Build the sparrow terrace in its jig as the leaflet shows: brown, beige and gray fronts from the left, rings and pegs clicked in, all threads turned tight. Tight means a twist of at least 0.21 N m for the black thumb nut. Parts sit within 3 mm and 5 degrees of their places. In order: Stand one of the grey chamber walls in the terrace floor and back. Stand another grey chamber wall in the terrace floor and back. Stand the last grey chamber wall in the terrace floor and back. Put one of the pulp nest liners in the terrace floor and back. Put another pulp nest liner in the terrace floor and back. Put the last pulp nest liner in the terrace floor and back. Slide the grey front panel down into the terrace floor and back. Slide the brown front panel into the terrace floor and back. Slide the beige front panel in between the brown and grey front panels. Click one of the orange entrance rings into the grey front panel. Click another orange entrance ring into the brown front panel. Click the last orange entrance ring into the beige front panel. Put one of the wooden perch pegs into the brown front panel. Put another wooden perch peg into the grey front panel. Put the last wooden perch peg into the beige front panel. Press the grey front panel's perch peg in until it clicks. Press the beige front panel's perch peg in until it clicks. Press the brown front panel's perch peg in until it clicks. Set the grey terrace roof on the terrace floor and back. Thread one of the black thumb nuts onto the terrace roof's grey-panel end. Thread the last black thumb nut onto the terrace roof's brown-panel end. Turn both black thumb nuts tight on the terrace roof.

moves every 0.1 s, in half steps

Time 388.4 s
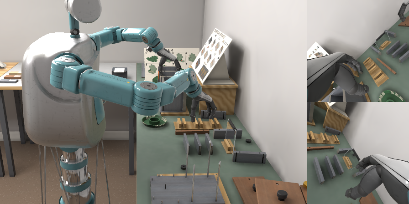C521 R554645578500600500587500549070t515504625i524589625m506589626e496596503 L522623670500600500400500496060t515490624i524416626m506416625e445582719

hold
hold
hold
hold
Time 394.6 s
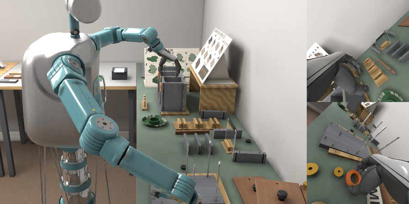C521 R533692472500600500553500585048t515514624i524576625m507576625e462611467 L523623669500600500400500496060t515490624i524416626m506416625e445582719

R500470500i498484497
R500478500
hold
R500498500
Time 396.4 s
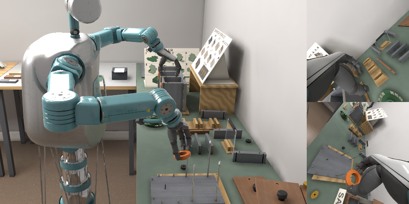C521 R525636493521596482546506589047t516514624i524576625m506576625e441586453 L523623669500600500400500496060t515490624i524416626m506416625e445582719

R490426578482490479500
R503446591479488476500e540502509
R520476602477488475500e572512521
R534502605476488473500
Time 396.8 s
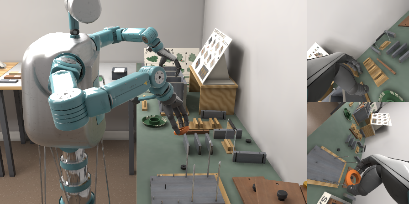C521 R525624508536589472541512590047t517514624i524576625m506576625e449586455 L522623669500600500400500496060t515490624i524416626m506416625e445582719

R538518603476488473500
R538522595477488475500t501530493
R531520579482490479500
R524516558487492484500
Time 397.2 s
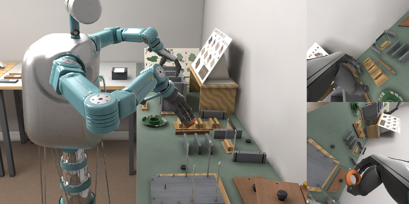C521 R535627530556573461536521591047t516514624i524576625m506576625e468593464 L523623669500600500400500496060t515490624i524416626m506416625e445583719

R513508530493496490500
hold
hold
hold
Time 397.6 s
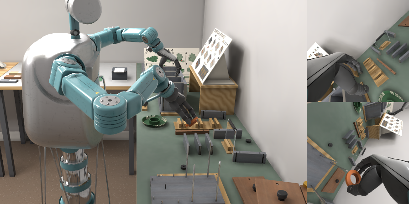C521 R536628534559569459536522591047t516514624i524576625m506576625e471594467 L523623669500600500400500496060t515490624i524416626m506416625e445583719

hold
B500502501
R500500500 B500508505
B500517510
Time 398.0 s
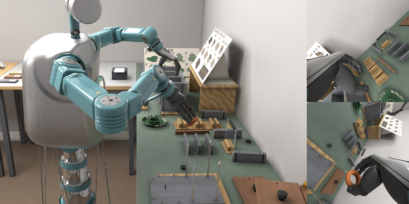C521 R537628537560570460535522591047t516514624i524576625m506576625e472594469 L522623672500600500400500495060t515490624i524416626m506416625e444583720

R500500506 B500527514
B500535519
B500543524
B500549527
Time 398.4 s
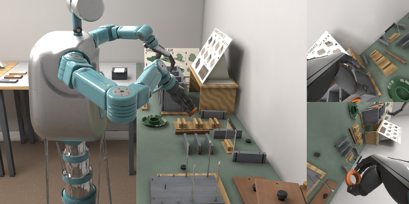C521 R539628562562570464529522593047t516514624i524576625m506576625e477595487 L515623696500600500401500488060t515490624i524416626m506416625e435583736

B500555530
B500560533
B500564536
B499566537
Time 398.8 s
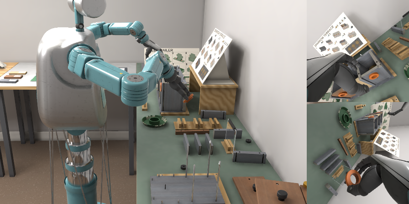C521 R539628597565570470520522595047t516514624i524576625m506576625e485595521 L503623728500600500402500479060t515490624i524416626m506416625e418583764

B499567538
B499568538
B499567538
B499565536
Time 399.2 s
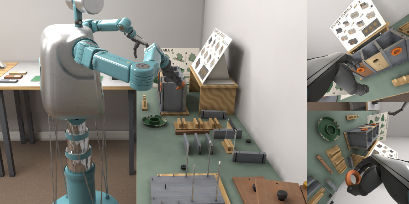C521 R533628648569570479508522597047t516514624i524576625m506576625e490595560 L481623773500600500406500467060t515490624i524416626m506416625e395583794

B499562535
B499557532
B500552529
Rt500530493m500486496 B500546525
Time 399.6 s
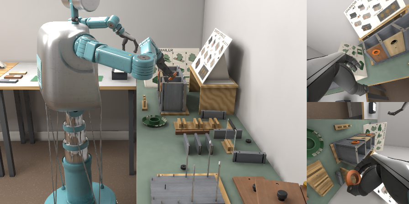C521 R525628684570570485498522597047t516514624i524576625m506576625e491595594 L460623804500600500409500458060t515490624i524416626m506416625e372583817

B500538522
B500530517
B500522512
B500513507
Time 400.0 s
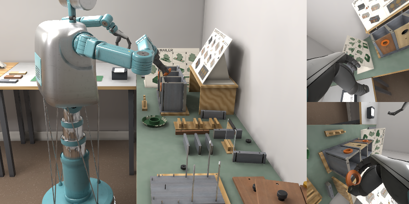C521 R519628702571569489494523597047t514514624i524576625m506576625e489594612 L449623818500600500411500453060t515490624i524416626m506416625e359583829

hold
Rt504530493
hold
hold
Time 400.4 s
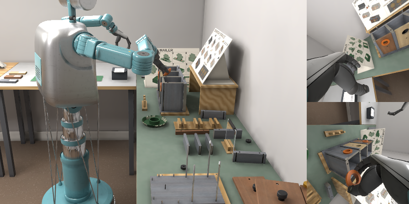C521 R520628702571570489493522597047t515514624i524576625m506576625e489594613 L449623818500600500412500453060t515490624i524416626m506416625e358583830

hold
R482500521499498493500
R465502541496494484500
R446504562492492477500
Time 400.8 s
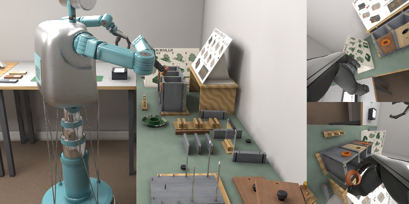C521 R515628708576564489493525597047t515514624i524576625m506576625e491596618 L449623818500600500412500453060t515490624i524416626m506416625e358583830

R436504572492490472500
R431506581492488469500
R432510582489488469500
R442522583489490469500e505520627
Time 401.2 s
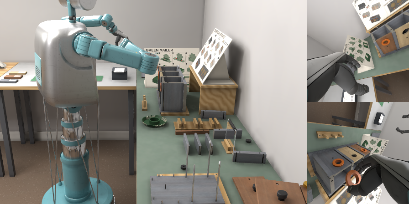C521 R501629725589545492491534594047t515514624i524576625m506576625e496602641 L449623818500600500412500453060t515490624i524416626m506416625e358583830

R453536583490490467500
R467554581492488469500
R480570576492488472500
R493578572490490473500
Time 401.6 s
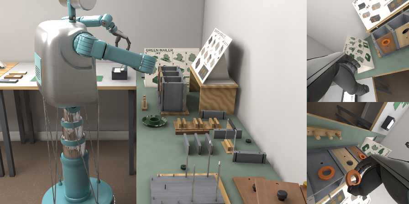C521 R496641742597524496493542591047t515514624i524576625m506576625e493609663 L449623818500600500412500453060t515490624i524416626m506416625e358583830

R498582569492490475500
R503582568492488475500
R506582565493490476500e465530555
R514572557493492482500
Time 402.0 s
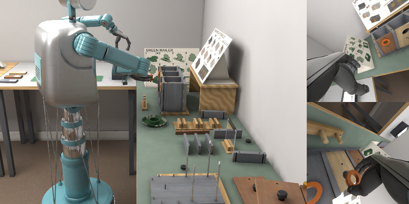C521 R496657756600505502496548588047t515514624i524576625m506576625e485616676 L449623818500600500412500453060t515490624i524416626m506416625e358583830

R525556545494492486500
R535532524496494493500
R540512509t504530493i497483496
R528504500500500500500
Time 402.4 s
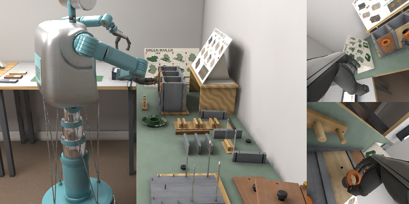C521 R503662761600500504496550586047t516514624i524576625m506576625e482618680 L449623818500600500412500453060t515490624i524416626m506416625e358583830

hold
hold
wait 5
R501500499
hold
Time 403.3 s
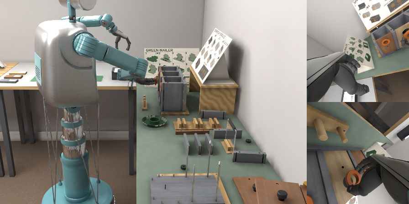C521 R503662761600500504496550587048t516513624i523576625m506576625e482618679 L449623818500600500412500453060t515490624i524416626m506416625e358583830

Rt501530493
hold
hold
R510500499
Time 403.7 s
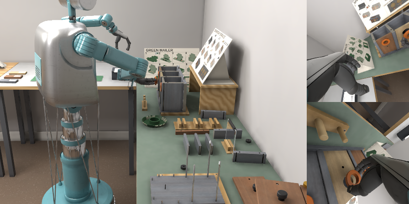C521 R503662761600500504496550587048t516513624i523576625m506576625e482618679 L449623818500600500412500453060t515490624i524416626m506416625e358583830

R517500497499498501500
R523500497
R521500499
R516500501
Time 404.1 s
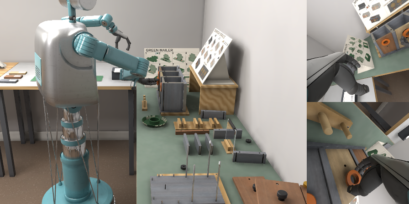C521 R507662760600500505495550586048t515513624i523576625m506576625e484617678 L449623818500600500412500453060t515490624i524416626m506416625e358583830

R510498504501500501500
R507498504
R507500504
R508500503
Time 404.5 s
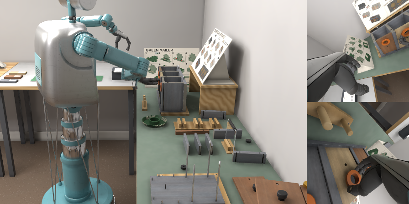C521 R509662761600501505495550587048t515513624i523576625m506576625e484617678 L449623818500600500412500453060t515490624i524416626m506416625e358583830

R508500503i499484496
R508500500
R508500500
R513500499
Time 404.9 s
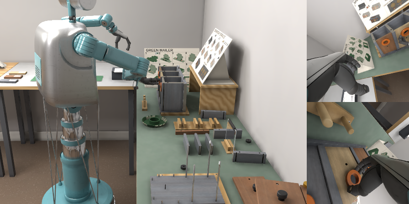C521 R510662761600501505495550587047t515513624i524576625m506576625e484617678 L449623818500600500412500453060t515490624i524416626m506416625e358583830

R514500500
hold
hold
R510500499t501524496i499489498m500490498 L528506497500504500500t500496500i500502500m500503500
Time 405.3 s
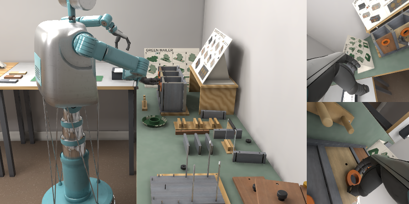C521 R511662762600501506495550587047t515513624i524575625m506575625e484617678 L449623818500600500412500453060t515490624i524416626m506416625e358583830

R506500500t500508500i500496500m500497500 L557512492500510500500t500490500i500507500m500509500
R506500500t500499500i500501500m500501500 L583518487500516500500t500487500i500511500m500512500
Rt500499500 L598520485500518500500t500489500i500511500m500512500
R504498499t500499500i500502500m500502500 L602522483500518500500t500490500i500513500m500513500
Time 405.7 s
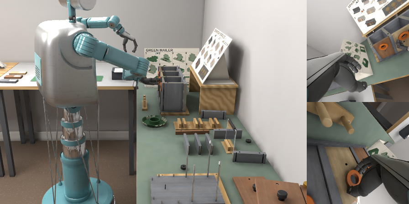C521 R511662762600501505495550587051t515511624i524577625m506577625e484617678 L464626816500600500407500462038t515479624i524426626m506427626e372584830

Rt500498500i500502500m500502500 L605522483500520500500t500491500i500513500m500511500
R503500500t500495500i500506500m500507500 L606522482500520500500t500491500i500507500m500506500e592504479
R501500499i499506500m500508500 L606520482501520499500t500496500i500505500m500504500
R496500499t499497500m500508500 L605518483501520499500m500501500
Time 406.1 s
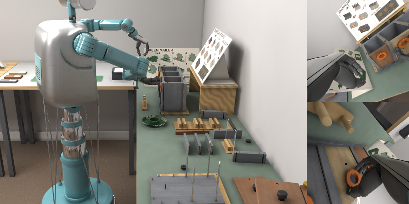C521 R511662762600501505495550587060t516507624i524582625m506582625e484617678 L486631812499600500403499476018t515469625i524437626m506437626e392586825

R489502497m500506500 L605522483501520499500t501495498i499505498m500505498
R480502500t500502500m500501500 L606520485500518497500t500498500i500501500m500501500
R477500500m500498500 L603522485500518497500
Rt500502500 L586532487501516499500
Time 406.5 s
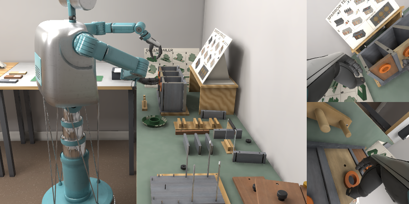C521 R507662761600501505495550587062t515508624i523584625m507586625e483618678 L508635809499600500401499490013t515467624i524439626m506439625e412589814

R496500499 L566542490501512499500m500499500
Rt500501500 L537548494
L513544499500502497500
L500526503i500500499
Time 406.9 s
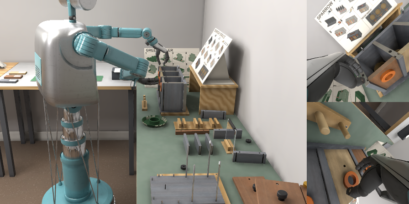C521 R507662761600501505495550587061t515509624i523584625m506585625e483618678 L517645807499600500400499495014t515468625i524438626m506439625e421593806

hold
L500500500
R500500500
hold
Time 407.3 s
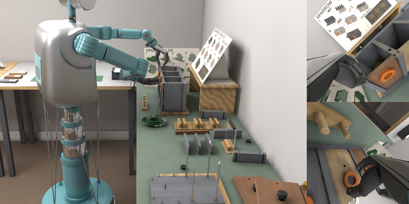C521 R507662761600501505495550587061t515509624i523584625m506585625e483618678 L517646807500600500400500495014t515468625i524439625m506439625e421594806

hold
hold
L501500499
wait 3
Rt500506500i500494500m500494500
R500500500499502499500t500512500i500488500m500489500
Rt500512500i500488500m500488500 L501506501
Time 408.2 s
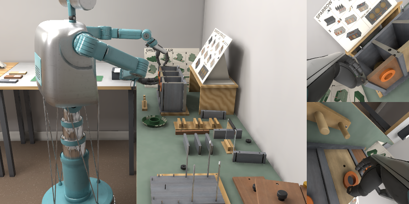C521 R507662761600501505496550586051t515514624i523579625m506579625e483618678 L517646807500600500400500495014t515468625i524439625m506439625e421594806

Rt500511500i500490500m500489500 L501512501
Rt500502500i500499500m500499500 L500514500
R501500501t501511498i500495499m500495498 L499516499
R506502503t500502500i500498500m500498500e503494503 L500518500
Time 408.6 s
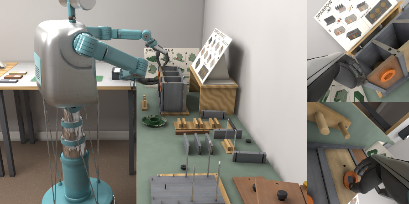C521 R506662761600500504496550586033t516523624i523571625m506571625e483618679 L517646807501600500400501495014t515468624i524439625m506439625e421595806

R510502501t500504499i500498500m500497499e504492501 L500518500
R514500500t501512497i500494499m500493498
R518500501t500501500i501500500m500499500
R518502501t500509498i500496499m500496499 Lt501500500
